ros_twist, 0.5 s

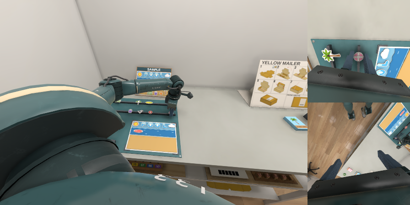R 408 -85 505, 0 0 -100, 0 100 0, 110. L 510 324 30, 0 0 -100, -88 -48 0, 29. Base. Head 45 42. Camera 88 59 548, 52 52 -67, 71 -71 0

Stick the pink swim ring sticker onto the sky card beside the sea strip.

right_twist: {linear: {x: 0.000, y: 0.000, z: 0.000}, angular: {x: 0.00, y: 0.00, z: 0.00}}
right_gripper: {position: 0.110}
left_twist: {linear: {x: -0.143, y: -0.006, z: 0.033}, angular: {x: 0.00, y: 0.00, z: 0.00}}
left_gripper: {position: 0.026}
cmd_vel: {linear: {x: 0.000, y: 0.000}, angular: {z: 0.000}}
head: {pan: 0.00, tilt: 0.00}
